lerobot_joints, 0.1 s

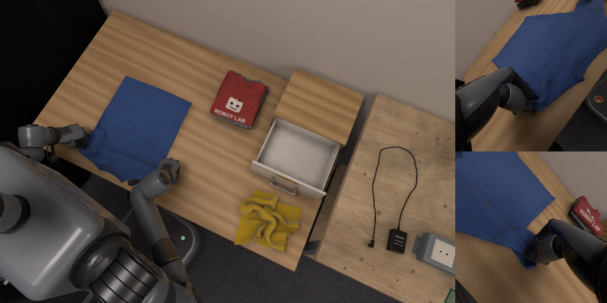R joints -7 26 -62 111 -13 -63 42, 316 -9 27, -14 -6 -99, 90 42 -15, 0, tips 14 42 124, 23 46 124, 6 55 126, -13 48 121. L joints -54 60 -20 123 -2 -24 45, 215 339 30, -16 2 -99, -97 16 16, 0, tips 13 -40 124, 24 -53 126, 6 -55 126, -13 -48 121. Torso joints 763. Base. Camera 221 -353 1196, 25 18 -95, 58 -81 0
{"right_j1.pos": -7.3, "right_j2.pos": 26.0, "right_j3.pos": -61.9, "right_j4.pos": 111.4, "right_j5.pos": -12.9, "right_j6.pos": -63.2, "right_j7.pos": 42.5, "right_grip.pos": 0, "right_thumb_x.pos": 13.7, "right_thumb_y.pos": 42.2, "right_thumb_z.pos": 123.8, "right_index_x.pos": 23.4, "right_index_y.pos": 46.4, "right_index_z.pos": 123.5, "right_middle_x.pos": 5.6, "right_middle_y.pos": 54.6, "right_middle_z.pos": 125.8, "right_ring_x.pos": -12.6, "right_ring_y.pos": 47.5, "right_ring_z.pos": 121.1, "left_j1.pos": -53.6, "left_j2.pos": 60.5, "left_j3.pos": -19.8, "left_j4.pos": 122.9, "left_j5.pos": -1.5, "left_j6.pos": -24.4, "left_j7.pos": 44.5, "left_grip.pos": 0, "left_thumb_x.pos": 13.4, "left_thumb_y.pos": -39.7, "left_thumb_z.pos": 124.0, "left_index_x.pos": 23.9, "left_index_y.pos": -52.6, "left_index_z.pos": 125.6, "left_middle_x.pos": 5.6, "left_middle_y.pos": -54.9, "left_middle_z.pos": 126.3, "left_ring_x.pos": -12.6, "left_ring_y.pos": -47.6, "left_ring_z.pos": 121.3, "t1.pos": 762.6, "forward.pos": 0.0, "left.pos": 0.0, "turn_left.pos": 0.0}

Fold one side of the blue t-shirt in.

{"right_j1.pos": -7.5, "right_j2.pos": 26.0, "right_j3.pos": -61.9, "right_j4.pos": 111.7, "right_j5.pos": -12.7, "right_j6.pos": -63.9, "right_j7.pos": 42.3, "right_grip.pos": 0, "right_thumb_x.pos": 20.8, "right_thumb_y.pos": 72.4, "right_thumb_z.pos": 109.2, "right_index_x.pos": 21.9, "right_index_y.pos": 32.1, "right_index_z.pos": 116.4, "right_middle_x.pos": 5.6, "right_middle_y.pos": 42.8, "right_middle_z.pos": 119.6, "right_ring_x.pos": -13.1, "right_ring_y.pos": 48.2, "right_ring_z.pos": 121.1, "left_j1.pos": -53.8, "left_j2.pos": 60.7, "left_j3.pos": -20.0, "left_j4.pos": 123.1, "left_j5.pos": -1.4, "left_j6.pos": -24.9, "left_j7.pos": 44.5, "left_grip.pos": 0, "left_thumb_x.pos": 21.2, "left_thumb_y.pos": -71.3, "left_thumb_z.pos": 109.0, "left_index_x.pos": 22.0, "left_index_y.pos": -32.7, "left_index_z.pos": 116.6, "left_middle_x.pos": 5.6, "left_middle_y.pos": -42.5, "left_middle_z.pos": 119.9, "left_ring_x.pos": -12.2, "left_ring_y.pos": -48.5, "left_ring_z.pos": 121.3, "t1.pos": 762.6, "forward.pos": 0.0, "left.pos": 0.0, "turn_left.pos": 0.0}
